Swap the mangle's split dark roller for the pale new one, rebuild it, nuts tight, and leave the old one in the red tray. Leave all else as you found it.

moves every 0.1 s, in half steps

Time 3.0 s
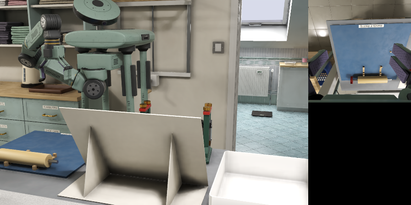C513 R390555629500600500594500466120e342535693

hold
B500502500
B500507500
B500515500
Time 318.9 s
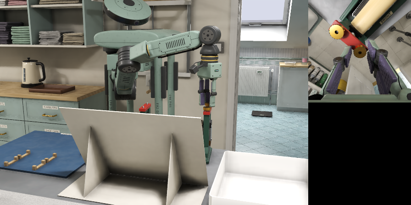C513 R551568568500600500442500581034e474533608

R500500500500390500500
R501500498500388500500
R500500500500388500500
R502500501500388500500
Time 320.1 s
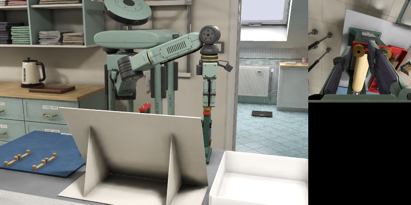C513 R551568568500600500503500400034e475541604

R500500500500386500500
R502500501500388500500
R502500501500388500500
R500500500500390500500
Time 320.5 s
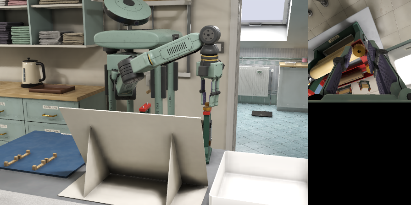C513 R551568568500600500578500437034e476543603

R500500500500388500500
R500500500499390502500e501496503
R500500500499388502500
R500500500500394500489
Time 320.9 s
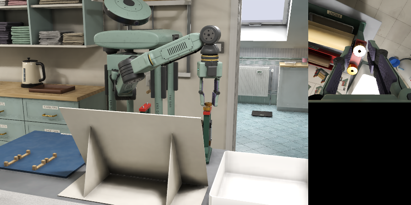C513 R551568568500600500599500517034e476544604

R500500500500434500500
hold
R500500500500496500500
R498500499500508500500
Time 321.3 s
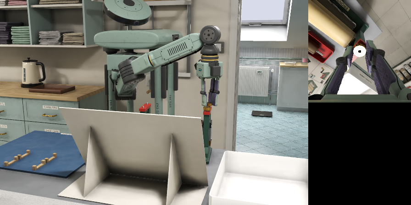C513 R551568568500600500589500545026e476544603

R500500500500548500500
R500500500500590500496
R500500500500608500500
R500500500500610500500
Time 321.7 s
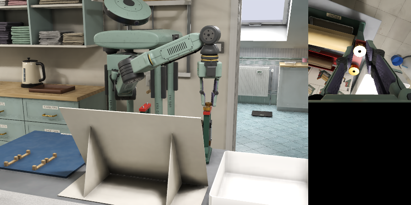C513 R551568568500600500599500489025e476543604

R500500500500612500500
R500500500500612500500
R501500498498610499500
R501500498498610499500
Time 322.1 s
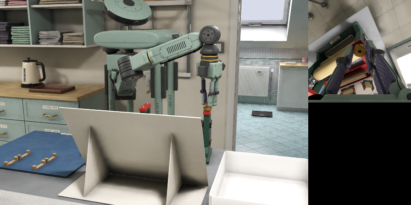C513 R550568568500600500558500419025e475541605

R501500498500614500500
R501500498500612500500
R502500497498610499500
R502500497498612499500
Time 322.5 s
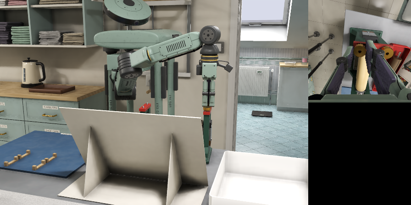C513 R551568569500600501486501401025e475538606

R500500496498612499500
R500500496499612502500
R499500497499612502500
R499500497497612501500
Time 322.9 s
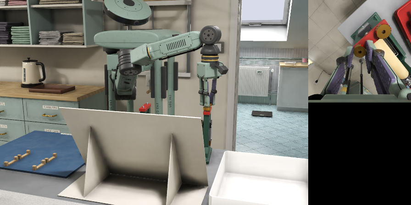C513 R551568569500600501411500455025e475535608

R499500497498612499500
R499500497500610500500e498494503
R499500497500610500500e500502500
R499500497500612500500
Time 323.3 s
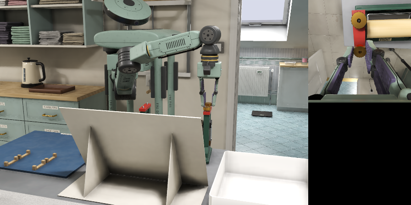C513 R551568568500600500407500538025e474533608

R498500499499610502500e501504498
R498500499499614502500
R498500499500614500500
R498500499500604500500
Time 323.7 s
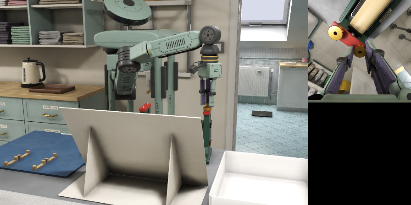C513 R551568568500600500467500594025e474532609

R498500499500566500500
hold
R501500498500504500500
hold
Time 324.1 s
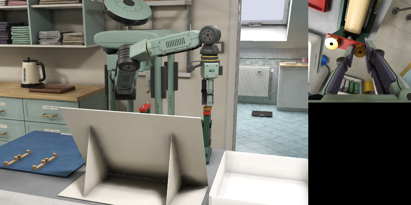C513 R551568568500600500496500600025e474531610

hold
R498500499500500500510
R498500499500500500509
hold
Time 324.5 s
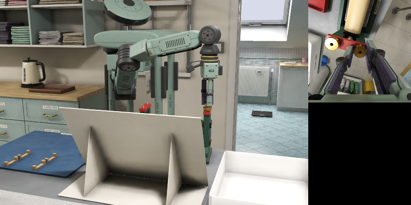C513 R551568568500600500496500600029e474531610

hold
R502500501500490500500
R502500501500452500500
R500500500500410500500
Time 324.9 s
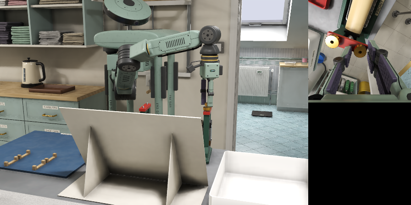C513 R551568568500600500480500598034e474532609

R500500500500392500500
R500500500500388500500
R502500501500388500500
R500500500500388500500
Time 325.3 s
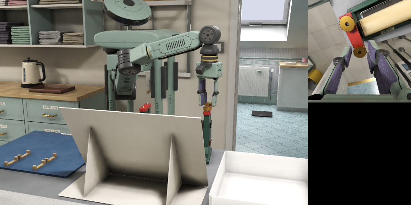C513 R551568568500600500414500550034e474535607

R500502500500390500500
R500500500500388500500
R500500500500386500500
R500500500500386500500
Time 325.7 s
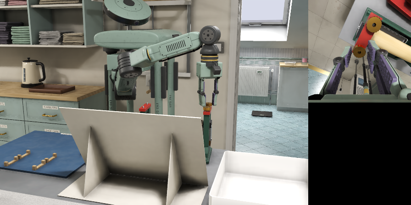C513 R551568568500600500405500469034e475538606

R500500500500386500500
R500502500500392500500
R500500500500388500500
R500500500500390500500
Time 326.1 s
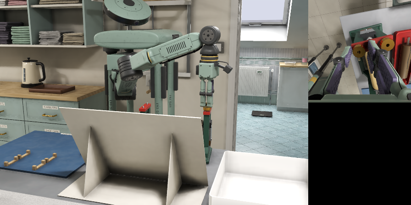C513 R551568568500600500463500407034e475541605

R500500500500390500500
R500502500500388500500
R500500500500390500500
R500500500500390500500
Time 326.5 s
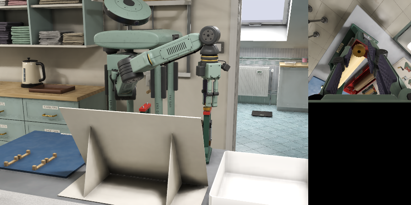C513 R551568568500600500545500411034e476543604

R500500500500388500500
R502500501500390500500
R502500501500388500500e502500501
R500500500500388500500
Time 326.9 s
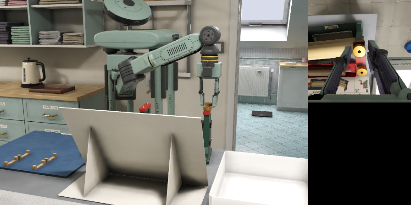C513 R551568568500600500594500465034e476544603

R498500499500390500500
R500500500500394500489
R500500500500434500500
hold
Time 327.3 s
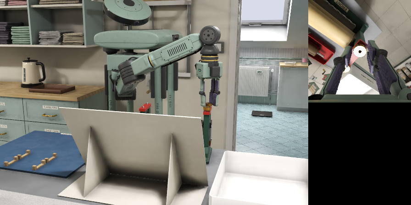C513 R551568568500600500590500544031e477545603

R500500500500498500500
R500500500500508500500
R500500500500548500500
R500500500500590500497
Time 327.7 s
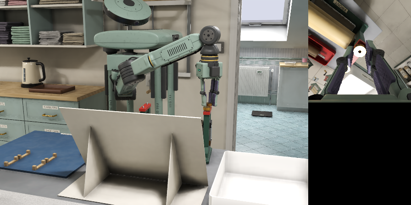C513 R551568568500600500595500531025e476545603

R500500500499610502500
R501500498499612502500
R501500498500612500500
R501500498498610499500
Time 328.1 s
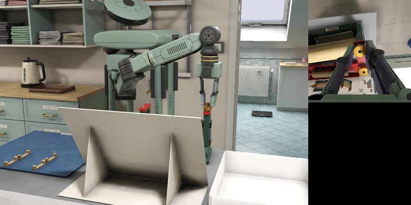C513 R551568568500600500586501449025e476543604

R501500498498612499500
R501500498498610499500
R501500498500614500500
R501500498500614500500
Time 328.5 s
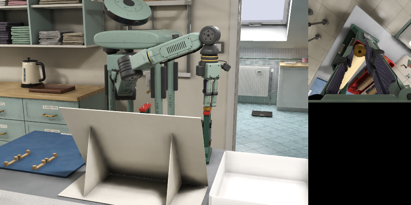C513 R551568569500600501519501402025e475540605

R502500497498614499500
R502500497498612499500
R500500496497612501500
R500500496499614502500
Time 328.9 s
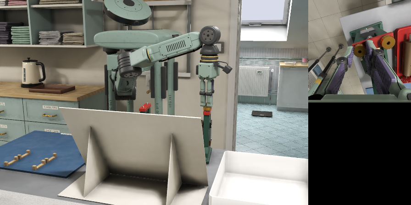C513 R551568569500600501447500415025e475537606

R500500496498612499500
R500500496498610499500
R500500496498614499500
R500500496499612502500
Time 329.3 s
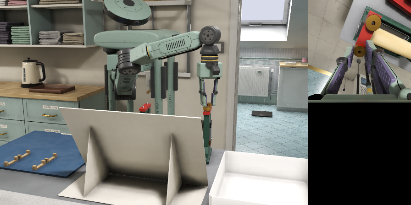C513 R551568569500600500400500495025e474534608

R499500497499612502500e501496503
R499500497498612499500
R498500496498614499500e499500497
R498500496499612502500
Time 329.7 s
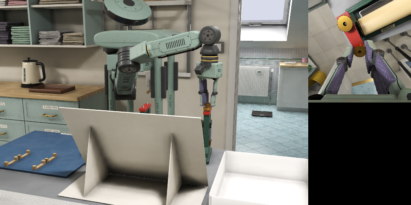C513 R551569569500600500423500564025e474533608

R499500497500614500500e501496503
R499500497500606500500
R499500497500566500500
R498500499499522502500
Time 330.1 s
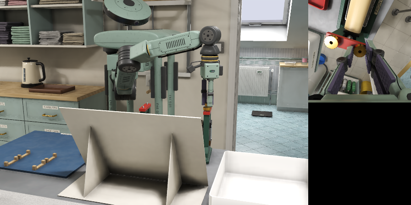C513 R551569568500600500492500600025e474532609

hold
R498500499500500500500
R498500499500500500509
hold
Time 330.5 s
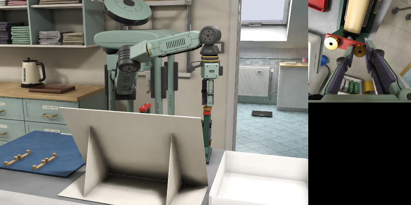C513 R551569568500600500496500600025e474532609

hold
hold
R500500500500492500500
R500500500500452500500
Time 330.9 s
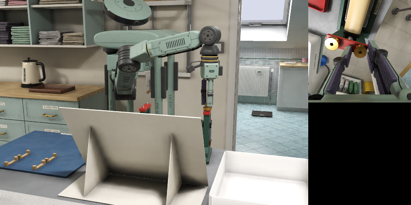C513 R551569568500600500494500600034e474532609

R500500500500410500500
R500502500500392500500
R500502500500388500500
R500500500500388500500
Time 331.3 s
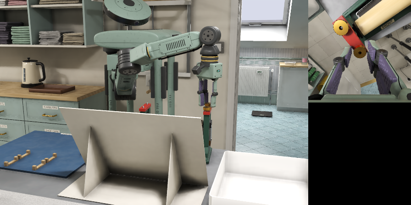C513 R551569568500600500426500568034e474535607

R500500500500390500500
R502500501500390500500
R500500500500388500500
R500500500500388500500
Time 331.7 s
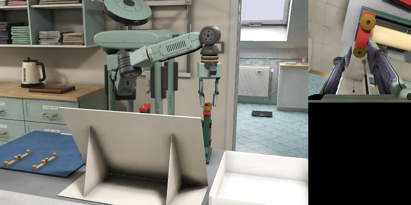C513 R551569568500600500401500489034e475538606

R500500500500388500500
R500500500500390500500
R500500500500390500500
R500500500500386500500
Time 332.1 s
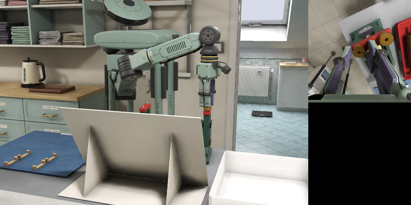C513 R551569568500600500443500418034e475541605

R500500500500388500500
R500502500500390500500
R500502500500390500500
R500500500500390500500
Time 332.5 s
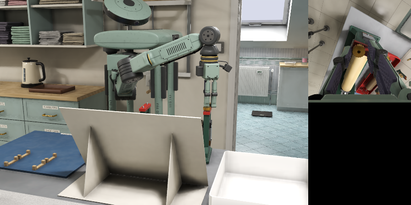C513 R551569568500600500524500403034e475543604

R500500500500388500500
R500500500500388500500
R500500500499388502500
R500500500499388502500e501494503
